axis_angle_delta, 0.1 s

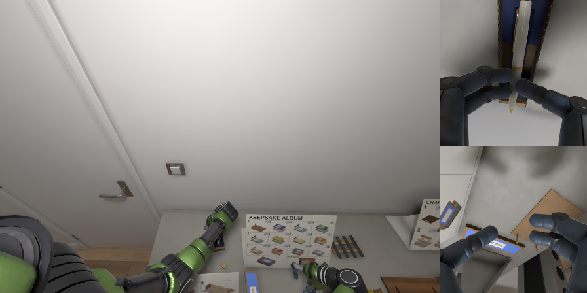R 326 -291 108, -13 22 -97, -68 -73 -7, 36, tips 0 -27 130, 12 26 130, -12 26 131. L 503 113 63, 17 -4 -98, -34 93 -10, 2, tips 0 10 127, 12 -9 130, -12 -9 130. Base. Camera 115 16 1043, 72 15 -67, 20 -98 0

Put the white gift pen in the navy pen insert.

right position: 0.0 0.0 0.0; gripper: 3.6; thumb: 0.0 0.0 0.0; index: 0.0 0.0 0.0; middle: 0.0 0.0 0.0
left position: 0.3 0.1 -0.4; rotation: 0.20 -0.98 -0.01 1.7; gripper: 0.0; thumb: 0.0 -0.9 -0.6; index: 0.0 1.0 -0.6; middle: 0.0 0.9 -0.6
base: 0.0 0.0 0.0
